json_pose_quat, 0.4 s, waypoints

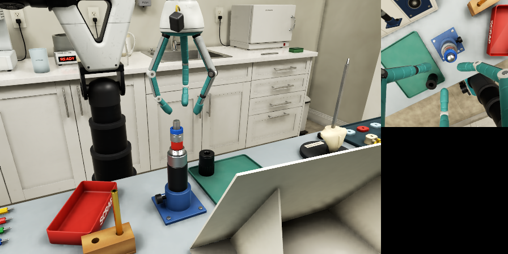R 416 111 239, 0 1 -100, -85 -53 -1, 51, tips 0 -32 199, 27 16 199, -27 16 199. Base. Camera 927 -98 432, -84 37 -40, 40 91 0
{"arm": {"position": [0.416, 0.111, 0.239], "rotation": [0.005, -0.876, 0.482, 0.001], "gripper": 0.051, "thumb": [0.000, -0.032, 0.199], "index": [0.027, 0.016, 0.199], "middle": [-0.027, 0.016, 0.199]}, "base": [0.000, 0.000, 0.000]}

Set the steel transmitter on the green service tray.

{"arm": {"position": [0.434, 0.089, 0.194], "rotation": [0.002, -0.876, 0.483, 0.000], "index": [0.028, 0.016, 0.199]}}
